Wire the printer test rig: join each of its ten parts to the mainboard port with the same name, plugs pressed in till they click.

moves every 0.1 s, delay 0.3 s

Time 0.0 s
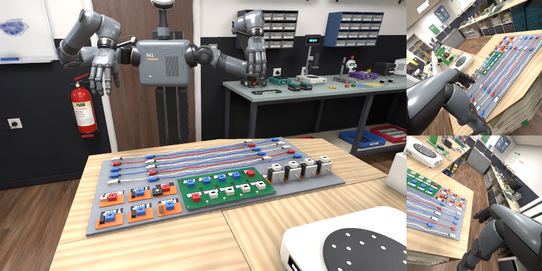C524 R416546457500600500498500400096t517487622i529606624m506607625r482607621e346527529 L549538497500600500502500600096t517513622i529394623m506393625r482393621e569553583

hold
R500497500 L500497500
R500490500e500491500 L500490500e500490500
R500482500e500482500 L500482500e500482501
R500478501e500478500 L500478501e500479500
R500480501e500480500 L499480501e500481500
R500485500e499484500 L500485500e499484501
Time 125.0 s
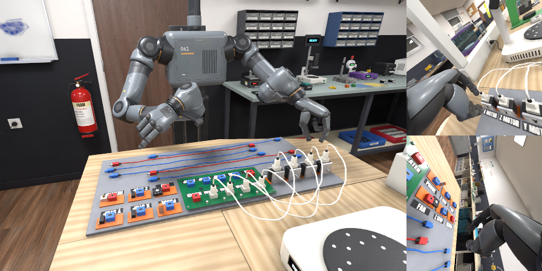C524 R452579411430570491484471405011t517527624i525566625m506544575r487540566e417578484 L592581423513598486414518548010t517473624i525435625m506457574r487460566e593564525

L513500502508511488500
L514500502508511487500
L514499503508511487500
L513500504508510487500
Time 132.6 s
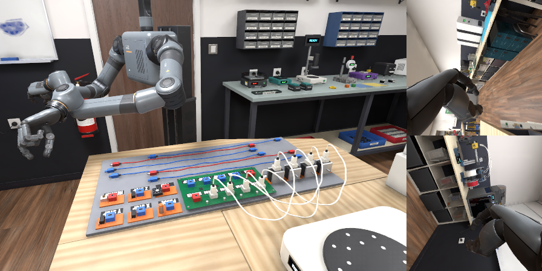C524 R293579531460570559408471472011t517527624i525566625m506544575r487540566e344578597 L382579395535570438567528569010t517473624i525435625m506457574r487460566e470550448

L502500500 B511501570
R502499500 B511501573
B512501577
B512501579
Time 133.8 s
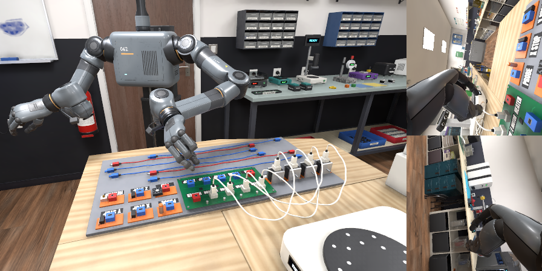C524 R338579437432570522445472421011t517527624i525566625m506544575r487540566e339578518 L492579383565570472511528595010t517473624i525435625m506457574r487460566e531550480

B511501575
B511501571
B511501567
B510501562
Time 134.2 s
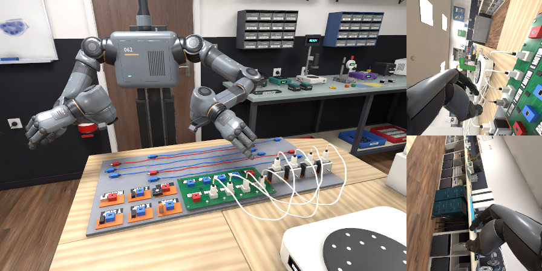C524 R374579409429570503469472409011t517527624i525566625m506544575r487540566e351578491 L537580399570570491485528595010t517473624i525435625m506457574r487460566e546550501

B509501557
R499500501 L499499500 B508501551
L499499500 B507501546
B506501540
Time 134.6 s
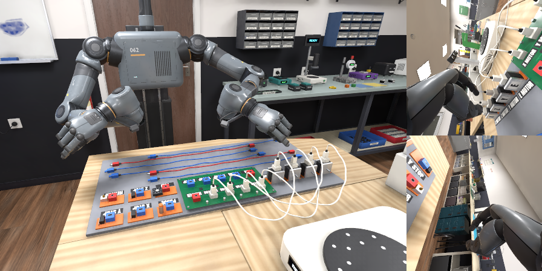C524 R404579396430570488488472405011t517527624i525566625m506544575r487540566e366578470 L566580419571570505466528590010t517473624i525435625m506457574r487460566e555550521

B505501534
R499500500 L499500499 B504501527
B504501520
R499499500500501500500 B502501513
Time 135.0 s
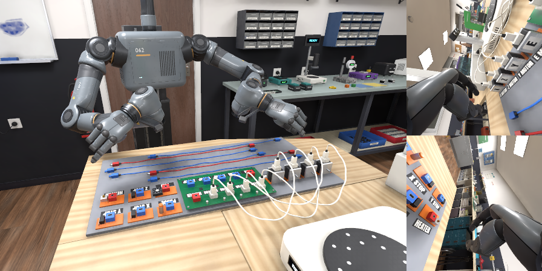C524 R426579391432570479501472404011t517527624i525566625m506544575r487540566e378578458 L583579435570570515454528584010t517473624i525435625m506457574r487460566e558550536

R498499500 L499499499
R498500500
hold
R500500500
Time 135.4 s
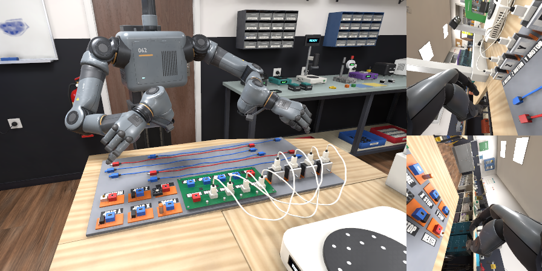C524 R434579389433570475505472404011t517527624i525566625m506544575r487540566e385578453 L589580442569570518449528582010t517473624i525435625m506457574r487460566e559550542

hold
hold
hold
hold
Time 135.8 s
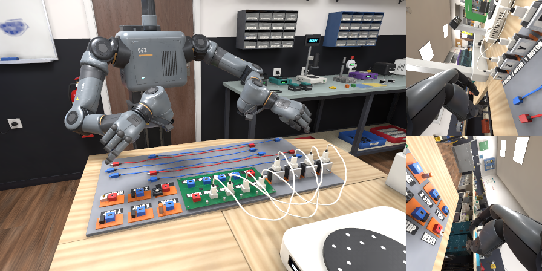C524 R434579389433570476505472404011t517527624i525566625m506544575r487540566e384578453 L588579442569570518449528582010t517473624i525435625m506457574r487460566e559550542

R510506506e512508509 L499507499 B500500500
R521513513e525516519 L498515498
R530518517500501500500e534519526 L497523497500501500500
R534520520e538517531 L497526497
R535522521e535512528 L496527497499501500500
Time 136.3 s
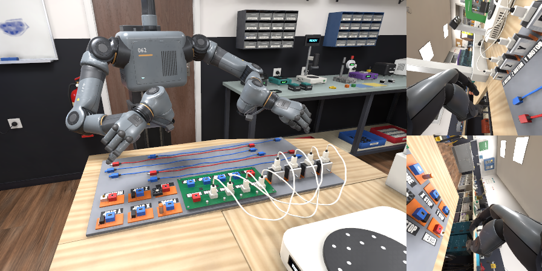C524 R434579390433570476505471404011t517527624i525566625m506544575r487540566e387579455 L588579442569570518449528581010t517473624i525435625m506457574r487460566e558550542

R534522520 L497525498
R528523517 L497520498500501500500
R522522513500501499500 L498515498
R512519508 L499511500
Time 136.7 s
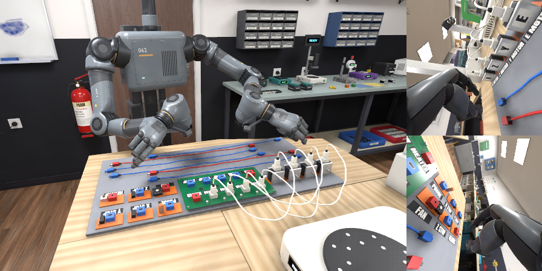C524 R450589399433570477504472404011t517527624i525566625m506544575r487540566e402586467 L587591440569570517450529582010t517473624i525435625m506457574r487460566e556554541

R505515504 L500508500
R500509501 L500504500
hold
hold
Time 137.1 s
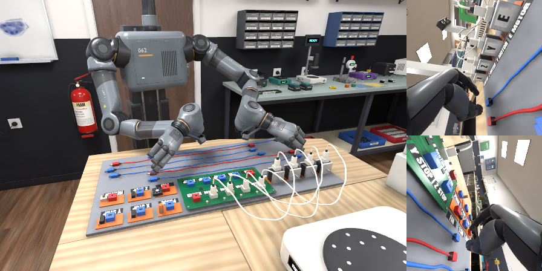C524 R460598404433571477503472404011t517527624i525566625m506544575r487540566e409587471 L586599440569570517451529582010t517473624i525435625m506457574r487460566e554557540

hold
R501504500500499500500 L500504501
R501509500500498500500 L500509501
R500511500 L499511501
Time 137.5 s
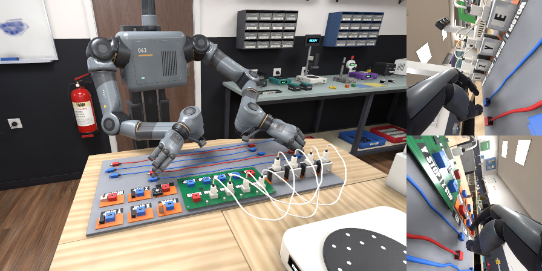C524 R460601405433571477503472404011t517527624i525566625m506544575r487540566e409587471 L586600440569570517451529582010t517473624i525435625m506457574r487460566e554558540

R500511500 L499510501
R500509500 L500508500
R500507500 L500506500
Lt501500500
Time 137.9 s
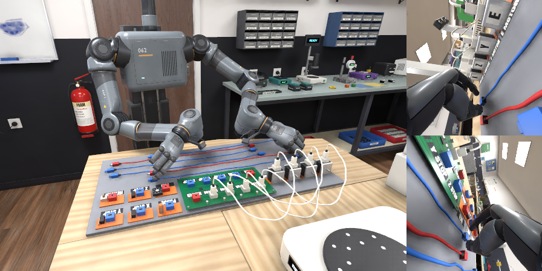C524 R460604404433571476505472404011t517527624i525566625m506544575r487540566e408587472 L586603440569570517451529582010t517473624i525435625m506457574r487460566e553559540

hold
Rt502500501i500497500 Lt502499500i500502500
Rt502503501i499495500 Lt502496500i500505500
hold
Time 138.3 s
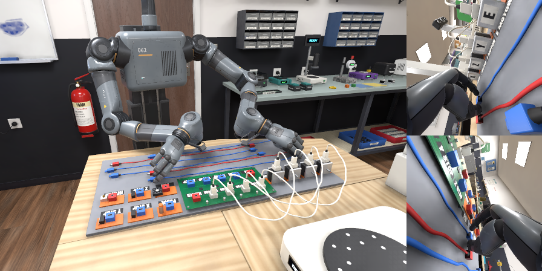C524 R460606405434571476505472404009t515529623i525566625m506544575r487540566e409587473 L586605440569570517451529582008t515471623i525435625m506457574r487460566e553560540

Rt502504500i499495500 Li500505500
Rt503505500i500495500 Lt502497501i500505500
Rt503505500i500495500 Li500505500
Rt503504499i500495498 Lt502497499i499505498
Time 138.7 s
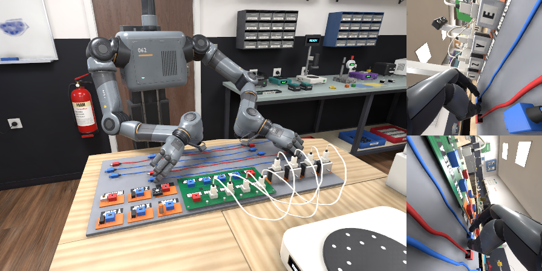C524 R460606405434571476505472404005t514531623i525562625m506544575r487540566e409587473 L586605440569570517451529582005t515469623i525438625m506457574r487460566e553560540

Rt504513495i499486494m500500498r500500498 L501503499t503488496i499514494m500500498r500500498
Rt504522491i498478489m500500497r500500497 Lt504478491i498522489m500500497r500500497
R500502499t505525490i498476488m500500497 L501502499t505476490i498523488m500500497
Rm500500497r500500497 Lt506476490i498523488m500500497r500500497
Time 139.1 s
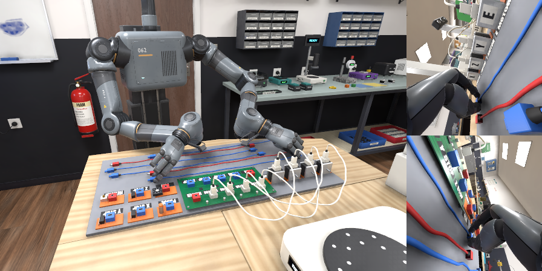C524 R460606405434571476505472404001t514534624i525559625m506544575r487540566e408587473 L586605440569570517451529582001t515467624i524442625m506457574r487460566e553560540

R500501500m500500497r500500497 Lm500500497r500500497
Rt508523491m500500497 Lm500500497
R500499500t509523491m500500497r500500497 L500499500t509478492m500500497r500500497
R501495500 L500496500
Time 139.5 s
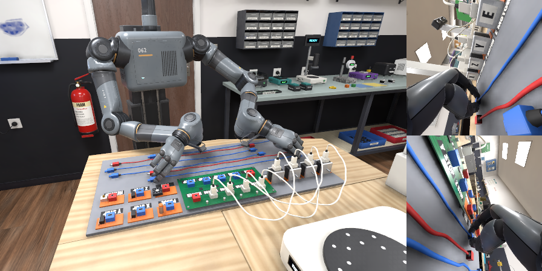C524 R460606404434571476505472404000t512536622i524557624m506544571r487541563e408587473 L586605440569570517451529582000t512464622i524444624m506456571r487460563e553560540

R502489500t509520493i498480491m500500497r500501497 L499489499t509480493i498521490m500500497r500499497
R503483501t508512497i499487495m500500497 L497482499t508488497i499513495m500500497e505492500
R504482502t508509498i499490496m500500497r500501498 L495481499t508491498i499510497r500499498
R504485501m500501498r500501499 L495485499t507490497m500499498r500499499
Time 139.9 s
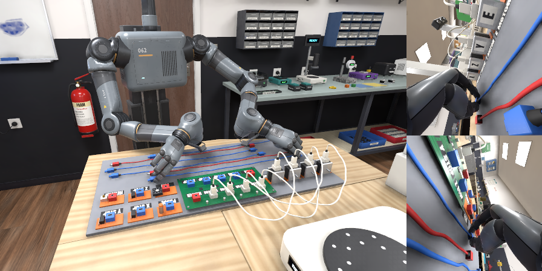C524 R460606404434571476505472404000t512536622i524557624m506544567r487541559e408587472 L586605440569570517451529582000t512465622i524444624m506456567r487460559e553560540

R503491500t505511497r500501499 L497491499t505489497i499511496r500499499
R501496500 Lt503489497
hold
hold
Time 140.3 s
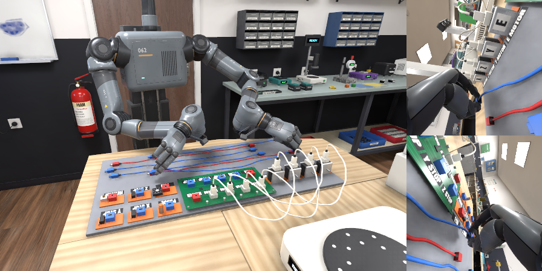C524 R462599405434571476505472404000t515534623i524558625m506544564r487542557e411586471 L584598440569570517451529582001t516466623i524443625m506456564r487458557e554557540

hold
R499493498500502494500 L496491498496498506500
R498485496501505488500 L493482497493495513500
R498482495501505486500 L492479497492494515500
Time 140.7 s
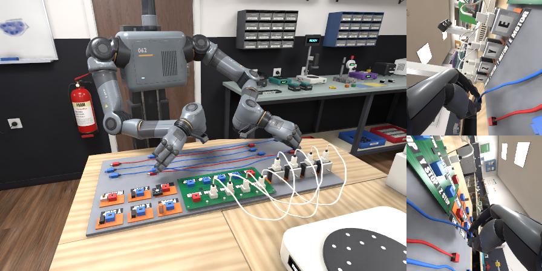C524 R462598405434571476505472404001t516534623i524558625m506545563r486543557e411586471 L584597439569570517451529582001t516467623i524443625m506455563r486458556e555557540

R498482494500505486500t502512496 L490480496491494515500
R497483493500506486500 L489482495491493515500
R496484492500506486500 L489483495491493514500
R495485491500506486500 L487485494490493513500e498502496
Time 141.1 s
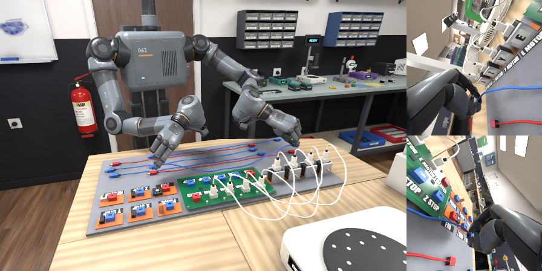C524 R462593404443580480495473404001t516534623i524558625m506545563r486543557e412586471 L581591438557581514442527577001t516467623i524443625m506455563r486458556e555557540

R495485491500506486500 L485487494490492513500
R494486490499506486500 L484487494490492512500t502489497r500499500
R493487489499506486500 L484490493490491512500
R493489488499507486500e501499497 L483492493489490511500
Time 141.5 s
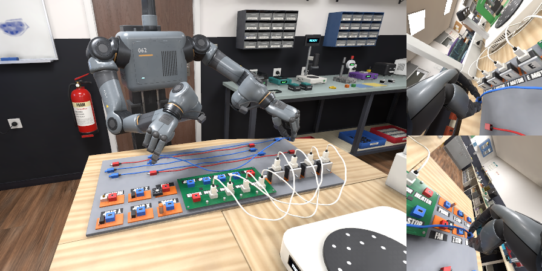C524 R461586400460591484481475405000t514535623i524558625m506545563r486543557e414586472 L575584436536593505429524566001t516467623i524443625m506455563r486458556e554558539

R492490487499507487500 L482494493489490511500
R491491487498507487500 L482496492489490510500
R492492487498507487500 L482497492489490510500
R491493487498508487500 L481498493489489509500
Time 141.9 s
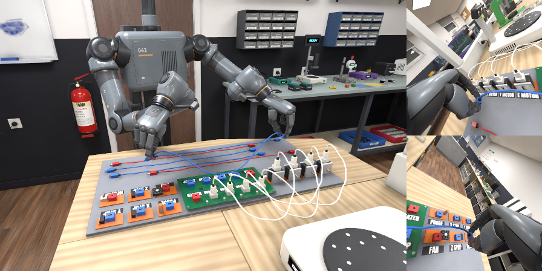C524 R459581396477596486469480407000t514535623i524558625m506545563r486543557e415585471 L568580433520598495418519554001t515466623i524443625m506455563r486457556e551562536

R491494487498508487500e497499496 L480499493489489509500
R491495487498508487500e491499493 L480499492489488508500
R490496486497508488500e494500495 L480499492490487507500
R490496486497508488500e499501499 L480500492490487507500e486510491
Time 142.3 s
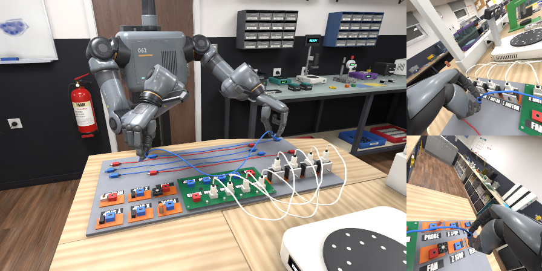C524 R456577390498599485453486413000t514535623i524558625m506545563r486543557e417585471 L559579429505598479407513535001t515466623i524443625m506455563r486457556e545567533

R491496487497509488500 L480500492489487507500e485509491
R492495487497509488500 L480500492490487506500e483509490
R491496487497509488500 L479501492490486505500e482510489
R491497487496510489500e497500497 L478502492490486505500
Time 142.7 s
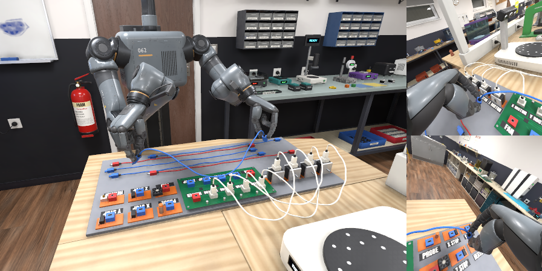C524 R452576384513597481442492419000t514535623i524558625m506545563r486543557e414585469 L551578425500594465402507518001t515466623i524443625m506455563r486457556e539572529

R491497487496511489500e490500493 L478503492490486505500
R491496487496510490500e488499492 L479506492491485504500
R491496487496510490500e489499492 L479508492491485504500
R492497487496511490500e489499491 L480510492491485503500
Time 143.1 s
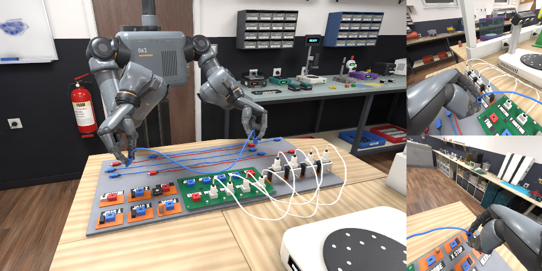C524 R449574378528593474431501428000t514535623i524558625m506545563r486543557e415584469 L542578421501587450400499497001t515466623i524443625m506455563r486457556e531576524

R492497487496511490500e489499491 L482513493491484503500
R492496488496511491500e489498491 L483515493492484503500
R493496488496512491500e490497491 L485517494492485503500
R493496487496512491500e491496491 L487520495493487502500
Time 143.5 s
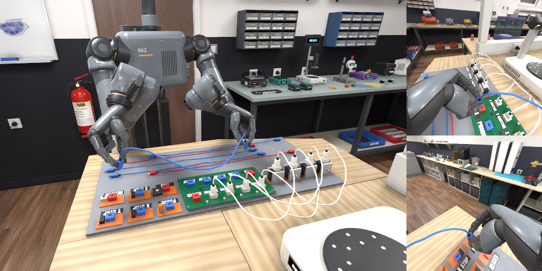C524 R445572371538584462419510442000t514535623i524558625m506545563r486543557e410584465 L532582417510578438405490472001t515466623i524443625m506455563r486457556e521579519

R493497487496512492500e491496491 L489523496495489502500
R494497489496511493500e491496490 L491521497497493501500
R495497491497509494500e491496491 L494516497
R497498495498505497500e494497494 L498509499
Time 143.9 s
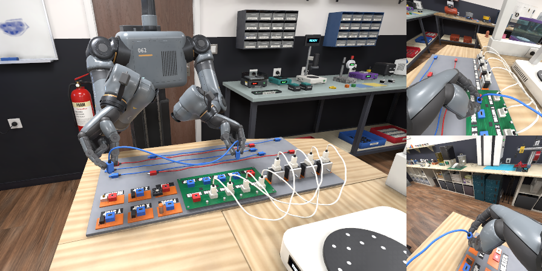C524 R442570366541577451413517454000t514535623i524558625m506545563r486543557e405583461 L526588414520572433413482455001t515466623i524443625m506455563r486457556e512581516

hold
hold
R500500500500500500500 L500499500
R500500500
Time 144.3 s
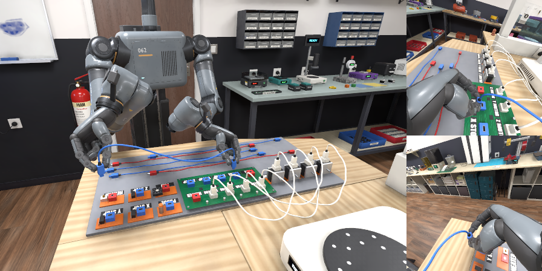C524 R440568360540570441409524467000t514535623i524558625m506545563r486543557e402581457 L523596413525569433417480448001t515466623i524443625m506455563r486457556e508582515

hold
hold
L501501497500499501500
L504502491500498502500
L504503489501498502500
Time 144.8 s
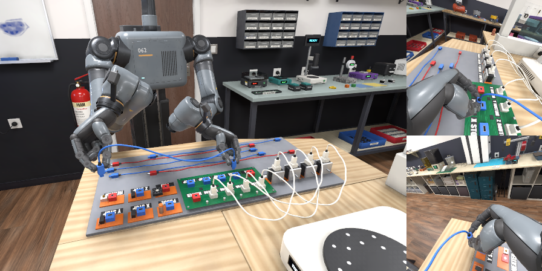C524 R440568360540570441409524467000t514535623i524558625m506545563r486543557e402581457 L523597413525569433417480448001t515466623i524443625m506455563r486457556e508582515

L503503491501498502500
L502502494
L501502498
L501503500
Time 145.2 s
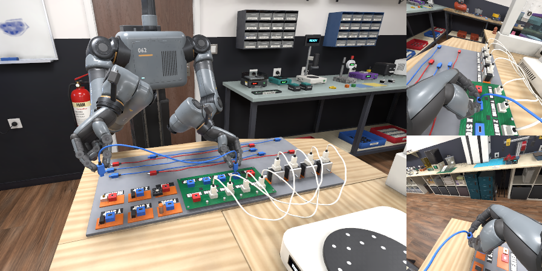C524 R440568361540570441409524467000t514535623i524558625m506545563r486543557e402581457 L524597410525571434419478446001t515466623i524443625m506455563r486457556e507580512

L501505500
L501506500500499501500
L501508499500499502500t502486496i499513495
L501509499500499502500t502484494i499515493
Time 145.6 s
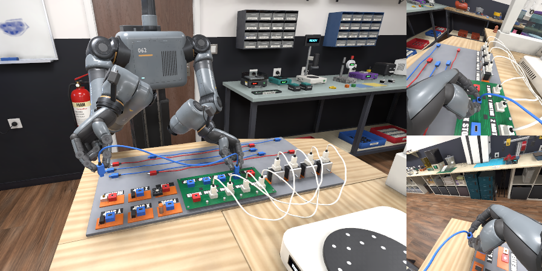C524 R440568361540570441409524467000t514535623i524558625m506545563r486543557e402581457 L525598408525571434419477445001t515466623i524443625m506455563r486457556e507579510

Lt502481493i499518492
Lt502479492i498520491
Lt503477491i498523489
Lt504477491
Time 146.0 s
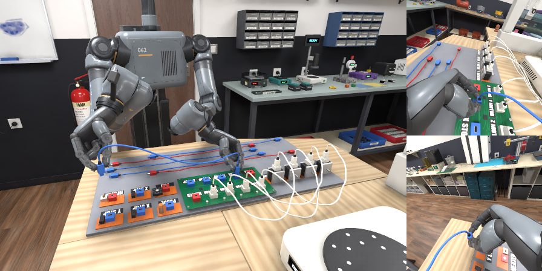C524 R440568361540570441409524467000t514535623i524558625m506545563r486543557e402581457 L525599408525570433421475444000t516466623i524443625m506455563r486457556e507579511

Li498524488
Lt506477491
hold
L500505499
